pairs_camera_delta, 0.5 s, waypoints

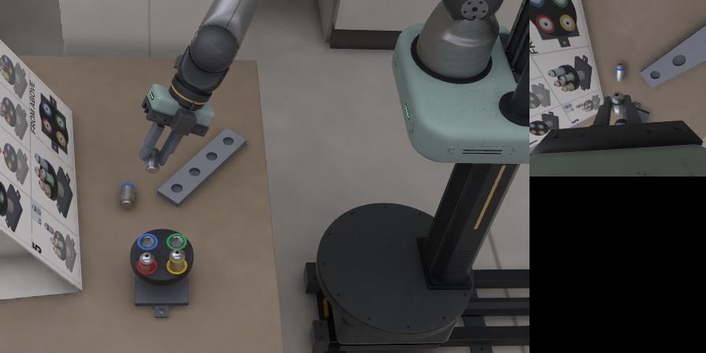R -192 -38 1531, -49 77 41, 82 24 53, 23. Camera 1273, 9 -65 -76

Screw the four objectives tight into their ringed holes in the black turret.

position x=+59 y=+61 z=-73 rotation rx=+35.3 ry=-35.7 rz=+0.6 grip=-9
